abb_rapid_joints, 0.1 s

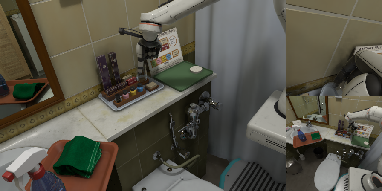R joints -28 22 92 -61 63 92, 707 213 93, 21 15 -97, 61 -79 1, 30, tips 21 31 176, 21 100 178, 9 64 89, -14 61 79, -31 60 72. Torso joints 390. Base. Camera -34 878 577, 63 -55 -55, -71 -69 -12
MoveAbsJ [-28.2,22.5,91.6,-61.4,63.1,91.8], vmax, fine, tool0;
g_MoveTo 29.7;
Set_thumb [21.4,31.2,176.4];
Set_index [21.1,100.3,177.9];
Set_middle [9.3,64.3,88.7];
Set_ring [-14.0,60.6,79.5];
Set_little [-31.2,59.7,72.3];
Set_torso [389.7];
Set_base [0.0,0.0,0.0];

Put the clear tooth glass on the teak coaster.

MoveAbsJ [-28.1,22.1,92.7,-61.4,61.9,93.1], vmax, fine, tool0;
g_MoveTo 14.6;
Set_thumb [23.4,51.0,171.8];
Set_index [23.8,80.0,172.9];
Set_middle [9.3,64.3,88.6];
Set_ring [-14.2,60.9,79.0];
Set_little [-30.7,59.7,72.4];
Set_base [0.1,0.1,0.0];
